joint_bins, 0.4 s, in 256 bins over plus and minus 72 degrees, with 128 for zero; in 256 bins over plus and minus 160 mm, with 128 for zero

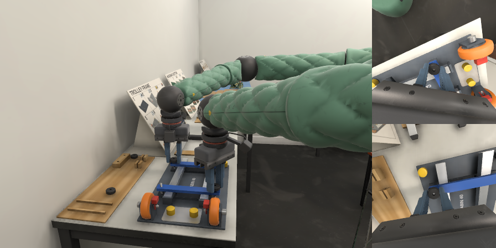R joints 90 17 -96 82 -90 84 -26, 852 76 850, 0 0 -100, -100 -2 0, 26. L joints 101 52 -111 116 91 -76 26, 698 234 852, 0 0 -100, 60 80 0, 26. Torso joints 577. Base. Camera 644 860 1218, 19 -94 -29, -98 -19 -3

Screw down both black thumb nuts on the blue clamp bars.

129 128 126 128 129 127 213 1 126 128 130 128 127 127 43 1 131 128 128 128
